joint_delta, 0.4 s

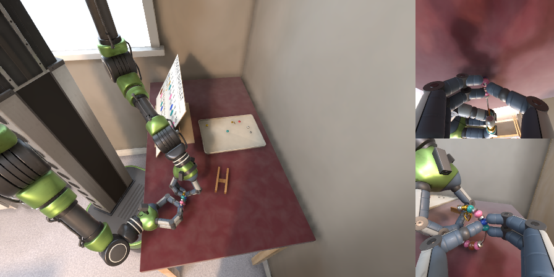R joints 15 4 38 86 -87 -58, 473 -99 62, 80 60 4, 58 -79 19, 5, tips 0 -12 129, 12 11 130, -12 10 130. L joints -32 -4 81 -18 -29 -127, 455 -44 27, 9 -39 -92, 100 2 9, 2, tips 0 11 129, 12 -11 131, -12 -6 130. Torso joints 755. Base. Camera 625 -303 732, -20 61 -77, 94 35 2

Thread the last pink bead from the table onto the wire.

R502500500499498500495t500504498i500495496m500495497 L504497495510523500498t500498499i500505497m500500500 B500500500
